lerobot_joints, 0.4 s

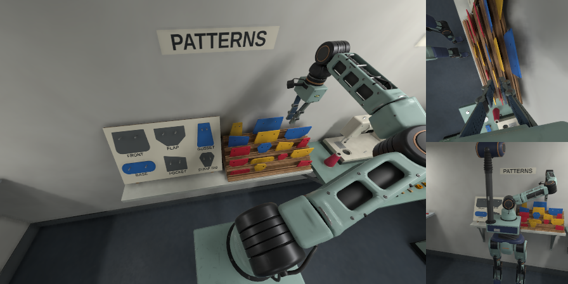R joints 83 72 101 81 -72 99 -87, 465 -346 343, 7 2 -100, 100 -1 7, 18. Torso joints 437. Base. Head -10 48. Camera -2 121 772, 66 -12 -74, -18 -98 0
{"j1.pos": 82.7, "j2.pos": 71.5, "j3.pos": 101.2, "j4.pos": 81.3, "j5.pos": -72.2, "j6.pos": 99.4, "j7.pos": -86.9, "grip.pos": 13, "t1.pos": 437.2, "forward.pos": 0.0, "left.pos": 0.0, "turn_left.pos": 0.0, "pan.pos": -10.1, "tilt.pos": 47.9}

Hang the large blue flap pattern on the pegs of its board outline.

{"j1.pos": 75.2, "j2.pos": 74.1, "j3.pos": 95.6, "j4.pos": 59.2, "j5.pos": -78.0, "j6.pos": 99.7, "j7.pos": -103.1, "grip.pos": 13, "t1.pos": 436.3, "forward.pos": 0.0, "left.pos": 0.0, "turn_left.pos": 0.0, "pan.pos": -10.1, "tilt.pos": 47.9}
